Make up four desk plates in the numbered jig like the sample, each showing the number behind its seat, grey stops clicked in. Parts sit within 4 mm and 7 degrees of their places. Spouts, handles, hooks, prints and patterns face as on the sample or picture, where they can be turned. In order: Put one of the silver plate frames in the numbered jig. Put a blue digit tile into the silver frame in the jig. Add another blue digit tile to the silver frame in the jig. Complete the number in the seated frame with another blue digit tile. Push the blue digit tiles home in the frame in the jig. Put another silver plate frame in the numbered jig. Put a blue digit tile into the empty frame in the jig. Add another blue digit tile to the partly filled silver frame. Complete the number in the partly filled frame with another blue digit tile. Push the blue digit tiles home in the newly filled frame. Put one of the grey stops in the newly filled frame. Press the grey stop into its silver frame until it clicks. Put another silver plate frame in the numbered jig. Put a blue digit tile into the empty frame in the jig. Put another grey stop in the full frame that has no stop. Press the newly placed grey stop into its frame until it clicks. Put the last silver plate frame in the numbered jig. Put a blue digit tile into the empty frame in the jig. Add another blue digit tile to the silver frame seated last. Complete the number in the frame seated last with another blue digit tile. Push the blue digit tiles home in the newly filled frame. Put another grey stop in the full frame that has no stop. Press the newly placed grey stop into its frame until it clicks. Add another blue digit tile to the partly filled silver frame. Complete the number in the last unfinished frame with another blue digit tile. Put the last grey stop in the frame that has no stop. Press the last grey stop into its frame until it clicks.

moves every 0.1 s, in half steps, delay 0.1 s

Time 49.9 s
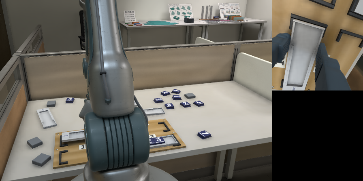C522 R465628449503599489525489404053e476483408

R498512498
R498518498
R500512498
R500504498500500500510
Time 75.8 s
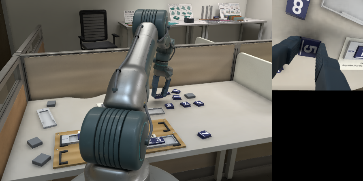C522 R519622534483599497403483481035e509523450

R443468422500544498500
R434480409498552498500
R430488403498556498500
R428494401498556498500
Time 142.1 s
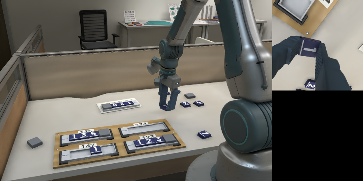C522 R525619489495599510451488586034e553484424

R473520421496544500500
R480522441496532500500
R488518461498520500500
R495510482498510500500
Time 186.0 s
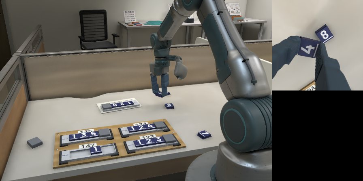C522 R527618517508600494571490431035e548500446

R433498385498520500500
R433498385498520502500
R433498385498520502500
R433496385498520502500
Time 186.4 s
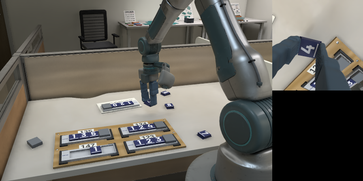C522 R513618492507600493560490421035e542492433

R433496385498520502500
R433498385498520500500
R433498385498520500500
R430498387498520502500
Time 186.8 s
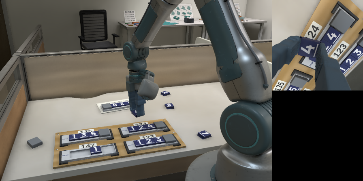C522 R498618467506600492547490412035e537487420

R432498387498520502500
R433504385498520502500
R432508387500520502500
R440514399500518502500
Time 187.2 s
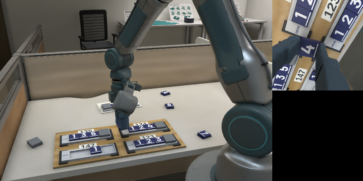C522 R483619442504600492533491406035e532485409

R449518414498514502500
R462522438496510502500
R478520461498506502500
R489512482
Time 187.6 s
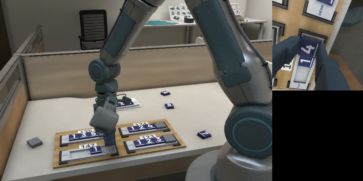C522 R475624428503600491526491404035e526486405

hold
hold
hold
hold
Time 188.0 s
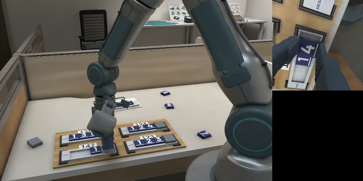C522 R475624428502600491526491404035e526486405

hold
R504498502
R504498504
hold
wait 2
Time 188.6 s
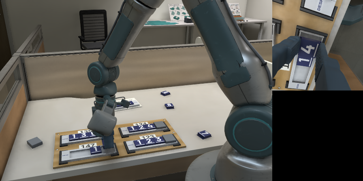C522 R475624428502600491526491404035e526486405

R502504498500502500500
R504512496
R504516496
R502516498
R502510500
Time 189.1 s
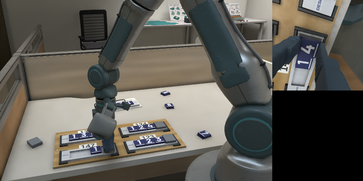C522 R475627428503600491525491404035e523488406

R502502500500500500510
R502498500500500500508
hold
hold
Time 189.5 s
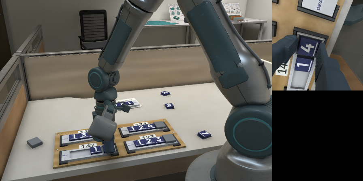C522 R475629428503600491525491404044e523488407

hold
hold
R512490500
R524484507
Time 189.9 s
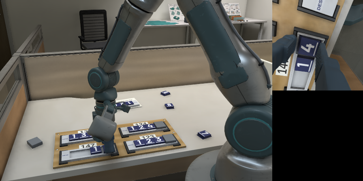C522 R476628428503600491525490404043e524488406

R539486526
R546494540
R533504535
R511508522
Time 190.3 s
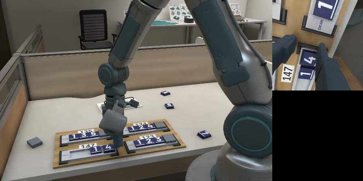C522 R483627435502600491525490404043e528486409

R492506508
R480500497
R468498491
R458498488
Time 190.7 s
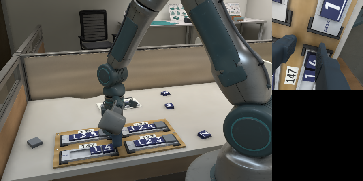C522 R479628435503600491525491404043e525488410

R455498486
R460496488
R478496493
R494498498
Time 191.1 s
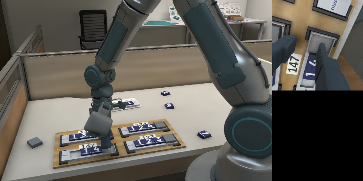C522 R471628433503600491525491404043e521490409

hold
hold
R510482500
R520466503500502500500
R534460507500508500500
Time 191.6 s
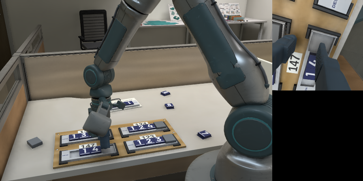C522 R472626433503600491525491404043e524488408

R544462512498518500500
R565468517498528500500
R587476522498538500500
R603486524498544500500
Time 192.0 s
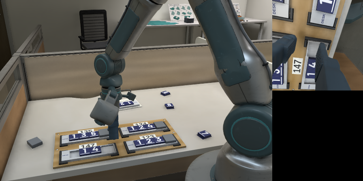C522 R483619436501599490509489401043e535482407

R609492526498546500500
R611496528498548500500
R611498530498548498500
R602498542498548498500
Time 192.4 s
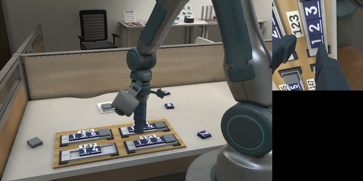C522 R507618443496599488474487404043e549478407

R596498552498548500500
R600498550498548500500
R608500542498548500500
R617504531498548500500
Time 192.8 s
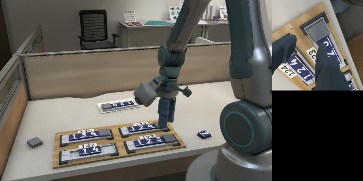C522 R528618453490599488442484420043e559478410

R619510519500548498500
R610518506500544498500
R592526498500536498500
R566530499500526498500
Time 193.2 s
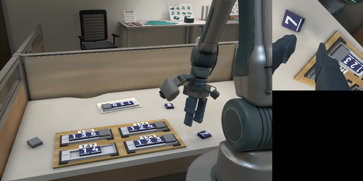C522 R553621456485598490418482445043e568478412

R542526502500516498500
R520516503
R506506500500502498500
hold
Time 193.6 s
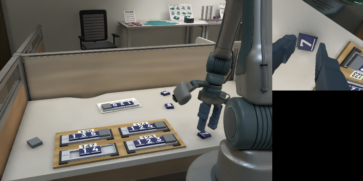C522 R560626457484598491413482454043e570479416

hold
hold
hold
R498498498
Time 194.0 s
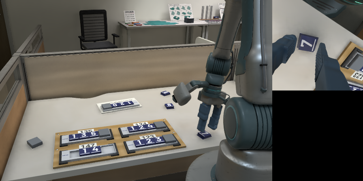C522 R560626457485598492413482454043e570479416

hold
hold
hold
R500508498
R500520498
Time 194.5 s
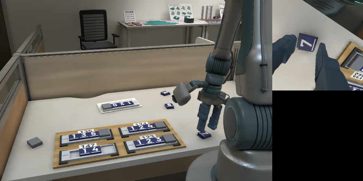C522 R560626457485598492413483454043e570480417

R498526498
R500524498
R500514498
R500504498502500500486
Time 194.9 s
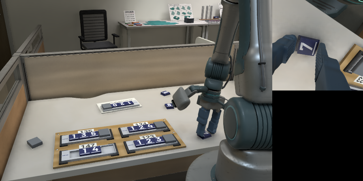C522 R560632457485598491413482454043e570482423

R500500498
hold
R502500500
hold
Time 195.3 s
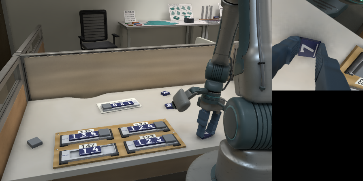C522 R560632457484598492413483454035e570482423

R500500500500500500492
hold
hold
hold
R498480498
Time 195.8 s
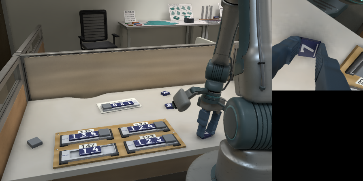C522 R560632457484598492413482454034e570482423

R494458496500498500500
R478446493502490498500
R458446492500482498500
R430458495500472498500
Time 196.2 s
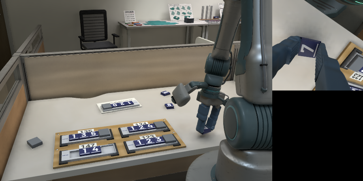C522 R557623456486599492415484450034e568478412

R406470498500462500500
R388482491500456500500
R381490479502454500500
R381496463502452502500
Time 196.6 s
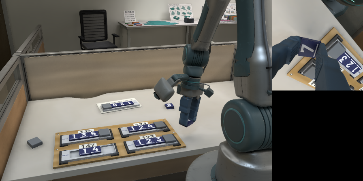C522 R536618455491599489433486427034e559477409

R390498450502450502500
R402498438502452502500
R413498430500452502500
R408498440500452502500
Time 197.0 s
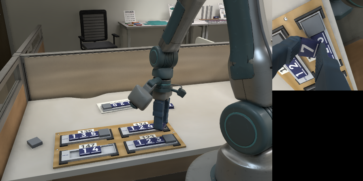C522 R513618444496599489463488408034e550478405

R400500454500452502500
R396504460500452502500
R395510462502452502500
R405516466502456502500
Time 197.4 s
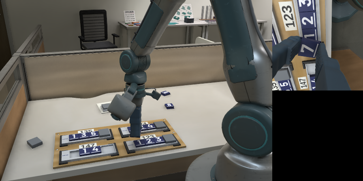C522 R492618434501599489498489401034e537481404

R419520473500464502500
R443522482500474502500
R465520487500482502500
R484512493
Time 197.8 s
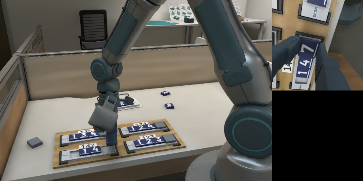C522 R476623428504600491523490403034e526486405

R498502498500498502500
R502498500
hold
hold
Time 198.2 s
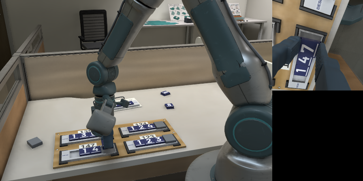C522 R474624428503600491525491404034e525486405

hold
R504498500
R506498500
hold
hold
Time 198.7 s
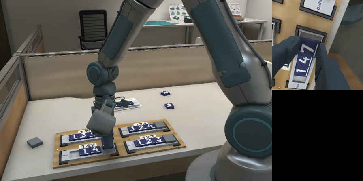C522 R475624428503600491525490404034e526486405

hold
R504506498
R506514498
R504516498
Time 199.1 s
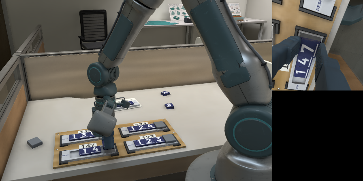C522 R475626428503600491525490404034e525487406

R502514498
R502510498
R502504500500500500510
R502498500500500500509
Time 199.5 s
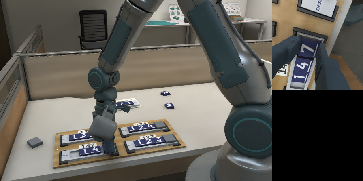C522 R475629428503600491525490404037e523488406

hold
hold
hold
hold
R512492502
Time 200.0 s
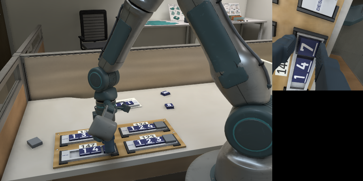C522 R475628428503600491525490404044e523488406

R524486509
R537486526
R545494538
R533502535
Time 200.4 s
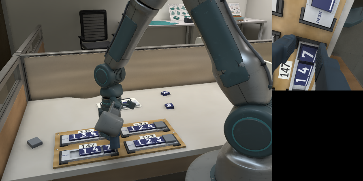C522 R482627433503600491525490404044e528486408

R511508524
R492506508
R480500497
R470498491
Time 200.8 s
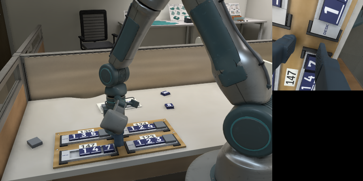C522 R481628436503600491525490404044e526488410

R464498489500500502500
R464498489
R470496491
R480496493
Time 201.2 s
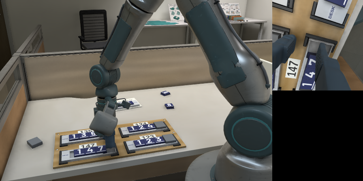C522 R473628434503600491525490404044e522489409

R490498496
R496498498
hold
hold
